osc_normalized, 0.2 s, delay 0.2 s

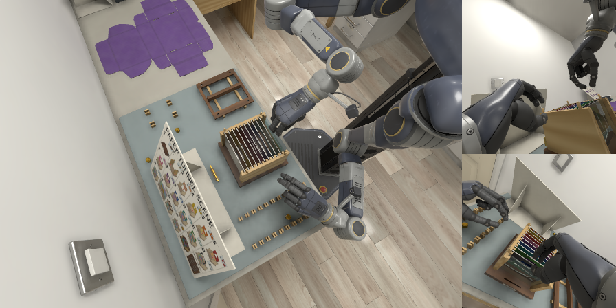R 341 155 201, 11 5 -99, 84 54 12, 11, tips 16 34 124, 24 60 125, 6 60 125, -10 41 65, -22 40 58. L 325 310 168, 75 -56 -34, -45 -5 -89, 21, tips 15 -29 124, 24 -65 125, 6 -66 125, -10 -40 66, -21 -39 60. Base. Camera 469 462 813, 4 -33 -94, -100 -8 -1

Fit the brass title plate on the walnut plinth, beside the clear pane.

[0.000, 0.000, 0.000, 0.000, 0.000, 0.000, 0.77, 0.000, 0.000, 0.000, 0.000, 0.000, 0.000, 0.000, 0.000, 0.000, 0.000, 0.000, 0.000, -0.002, -0.007, 0.005, 0.000, 0.000, 0.000, 0.000, 0.000, 0.000, 0.54, 0.000, 0.000, 0.000, 0.000, 0.000, 0.000, 0.000, 0.000, 0.000, 0.000, 0.000, 0.000, 0.000, 0.000, 0.000, -0.042, -0.103, 0.145]
